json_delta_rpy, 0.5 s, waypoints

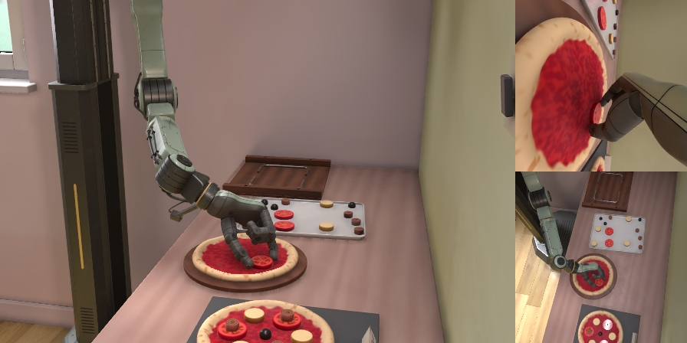R 511 -533 837, 51 -51 -69, 71 71 0, 29, tips 19 22 149, 20 88 150, 8 53 84, -13 48 76. Camera 703 -1716 1404, -16 94 -30, 99 17 0

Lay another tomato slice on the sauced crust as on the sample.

{"arm": {"position": {"x": 0.5, "y": 2.5, "z": 14.4}, "grip": 0.36, "thumb": {"thumb_x": -0.1, "thumb_y": -7.6, "thumb_z": 0.0}, "index": {"index_x": 0.0, "index_y": 8.8, "index_z": 0.0}, "middle": {"middle_x": 0.0, "middle_y": 0.0, "middle_z": 4.0}, "ring": {"ring_x": 0.0, "ring_y": 0.0, "ring_z": 3.0}}}
